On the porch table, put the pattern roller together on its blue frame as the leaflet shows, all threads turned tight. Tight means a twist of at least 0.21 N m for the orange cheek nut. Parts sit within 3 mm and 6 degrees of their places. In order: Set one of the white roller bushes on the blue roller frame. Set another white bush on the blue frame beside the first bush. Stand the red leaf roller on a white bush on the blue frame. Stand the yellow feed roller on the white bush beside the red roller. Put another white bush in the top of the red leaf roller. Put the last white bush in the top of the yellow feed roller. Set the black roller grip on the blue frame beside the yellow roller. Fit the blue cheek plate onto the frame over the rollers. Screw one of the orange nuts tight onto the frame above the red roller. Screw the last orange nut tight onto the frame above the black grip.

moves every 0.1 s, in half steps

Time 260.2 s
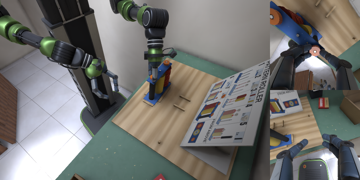C551 R469627353547570447426500433037t500472646i512527647m488527646e354567406 L516624371500600501492501400019t500520644i512483645m488485645e479582465

L500498502500618500500t500478490i500518493m500518493
L500498502498622500500t500478491i500517494m500517493
L498498502498622502500t500479491
L498498502498622502500i500516494m500516494
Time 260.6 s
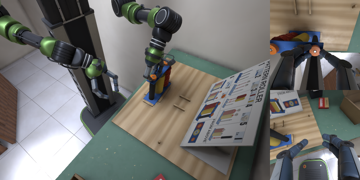C551 R470627353547570447426500433037t500472646i512527647m488527646e354567406 L516624371501600500429501430019t500520644i512483646m488485645e483582458

L498498502500616502500t500484494i500513495m500512495
L498498502500582502500t500495499i500505499m500504499
L498498500500538502500t500501500i500499500m500499500
L498498500500478502500t500502500i500498500m500498500
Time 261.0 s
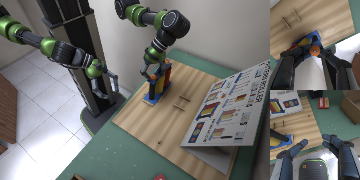C551 R470627352547570447426500433037t500472646i512527647m488527646e354567406 L516624371500600500406500466023t500522644i512481646m488483646e488582450

L498498500500432500500t500502500i500498500m500498500
L498498502500402500500
L498498502500390500500
L500498502498388500500i500499500m500499500
